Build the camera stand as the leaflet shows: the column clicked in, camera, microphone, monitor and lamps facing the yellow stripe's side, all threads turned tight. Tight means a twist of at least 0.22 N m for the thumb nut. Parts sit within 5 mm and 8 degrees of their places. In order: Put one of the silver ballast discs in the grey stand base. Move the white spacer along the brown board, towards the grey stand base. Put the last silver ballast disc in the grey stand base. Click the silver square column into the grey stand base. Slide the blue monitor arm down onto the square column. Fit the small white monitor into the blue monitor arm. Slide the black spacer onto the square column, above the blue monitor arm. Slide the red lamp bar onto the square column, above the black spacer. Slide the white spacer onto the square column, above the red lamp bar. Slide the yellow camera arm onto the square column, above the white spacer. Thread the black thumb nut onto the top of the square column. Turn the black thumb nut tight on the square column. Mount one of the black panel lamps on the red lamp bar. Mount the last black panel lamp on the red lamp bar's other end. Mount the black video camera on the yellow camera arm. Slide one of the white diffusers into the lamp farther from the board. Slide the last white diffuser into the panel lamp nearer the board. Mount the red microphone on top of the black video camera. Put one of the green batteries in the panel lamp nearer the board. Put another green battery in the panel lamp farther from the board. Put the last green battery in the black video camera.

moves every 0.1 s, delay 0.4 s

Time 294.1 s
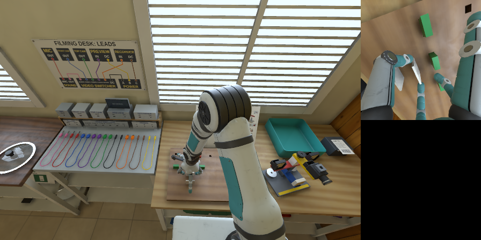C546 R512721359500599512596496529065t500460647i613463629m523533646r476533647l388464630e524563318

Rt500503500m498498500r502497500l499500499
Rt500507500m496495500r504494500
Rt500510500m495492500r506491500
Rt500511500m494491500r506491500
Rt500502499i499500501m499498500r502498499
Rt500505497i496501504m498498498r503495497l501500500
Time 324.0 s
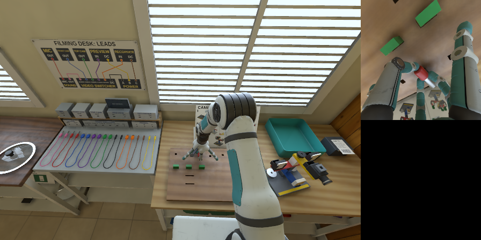C546 R529723388500600500502500600029t500480645i602467639m515518646r485519645l395466636e537577331

R542472486500498500500l507502504
R551474483500498500500r509493495l506502503
R556475482500497500500
R557475482500497500500
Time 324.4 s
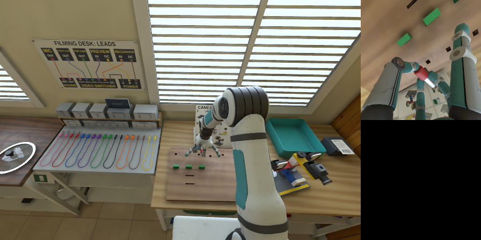C546 R534710387500600500501500600029t500480645i599467640m515518646r485519646l403469641e539568325

R556475482499497499500m491494495l502501501
R556475482499497499500
R556475482500497499500
R556475482500497499500
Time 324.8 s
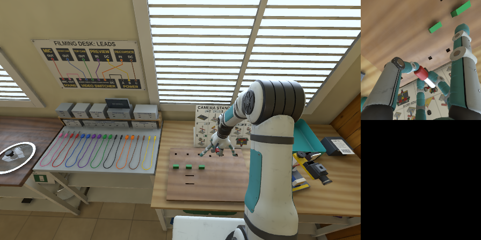C546 R556699380499600501497499600029t500480644i600468640m515519646r485519646l409471644e550558317

R556475482500497500500
R557475483500497500500t500507497m490494495r510494495
R557475483500497499500
R556476482500497499500
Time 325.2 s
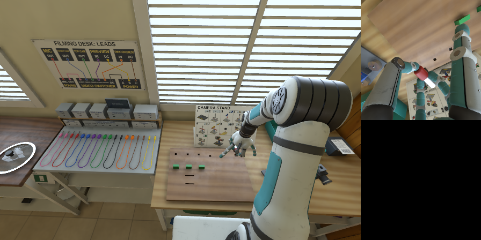C546 R581688372500600501493499600029t500480644i600468640m515519646r485519646l411471645e560551307

R555475482500497499500
R555475482500497499500
R555475481500497499500
R555476479500497500500
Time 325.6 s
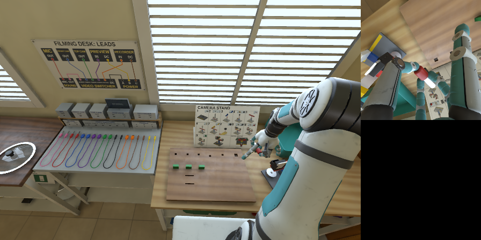C546 R605678365499600501488498599029t500480645i600468640m515519646r485519646l411471645e568547298

R552476474500497500500
R548476468500497499500m489495495r511494495
R543476463500497499500
R539477460500497499500
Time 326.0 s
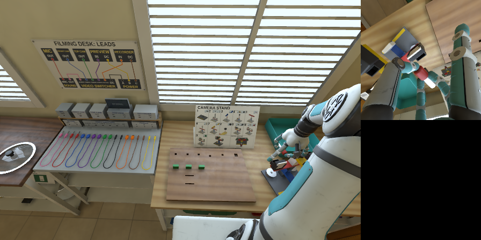C546 R627668358500600502484498599029t500480645i600468640m515519646r485519646l411471645e575546292

R533482464500497499500
R525489471499498500500
R516500481499498500500
R508511491
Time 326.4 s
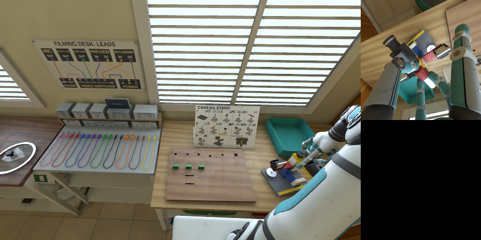C546 R648658345499600502479498598029t500480645i600468640m515519646r485519646l411471645e581546286

R502513497r512495495
R499507499
hold
hold
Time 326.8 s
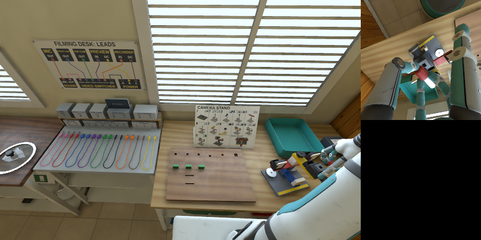C546 R660655332499600502475498597029t500480645i600468640m515519646r485519646l411471645e584546281

hold
hold
R498499499t500506497m488494495r513494494
hold
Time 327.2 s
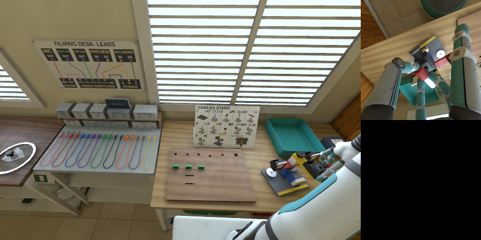C546 R661658332499600502475498597029t500480645i600468640m515519646r486519646l411471645e586547282

R498499499
Rm487494494
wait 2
R499499498502501500500
R499500497505502501500
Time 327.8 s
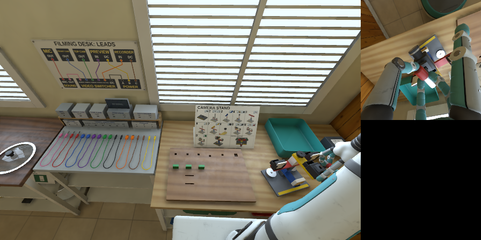C546 R660658332500600502475498597029t500480645i600468640m515519646r486519646l411471645e585547282

R499501496505502501500
R499502498503501501500
R499503499
R499504499
R499504499t500505498m486494494
